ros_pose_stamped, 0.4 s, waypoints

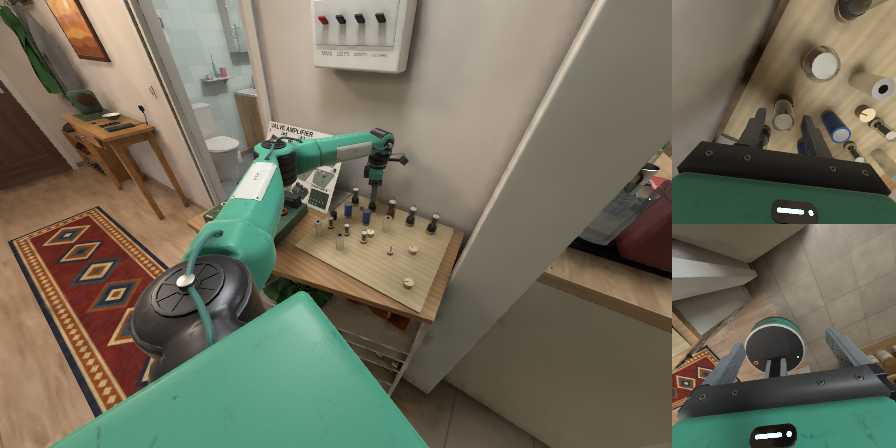R 551 -186 250, 0 0 -100, 0 -100 0, 110. L 683 563 86, 0 0 -100, -76 -65 0, 49. Base. Head 52 40. Camera 108 68 564, 47 60 -64, 79 -62 0
right_pose: {position: {x: 0.5510, y: -0.1863, z: 0.2500}, orientation: {x: 1.000, y: 0.000, z: -0.001, w: 0.001}}
right_gripper: {position: 0.1100}
left_pose: {position: {x: 0.6832, y: 0.5633, z: 0.0858}, orientation: {x: 0.907, y: -0.421, z: 0.002, w: 0.001}}
left_gripper: {position: 0.0486}
base: {forward: 0.0000, left: 0.0000, turn_left: 0.000}
head: {pan: 0.906, tilt: 0.697}

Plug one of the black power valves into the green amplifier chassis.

right_pose: {position: {x: 0.5510, y: -0.1862, z: 0.2500}, orientation: {x: 1.000, y: 0.000, z: -0.001, w: 0.000}}
left_pose: {position: {x: 0.6829, y: 0.5636, z: 0.0609}, orientation: {x: 0.907, y: -0.421, z: 0.003, w: 0.002}}
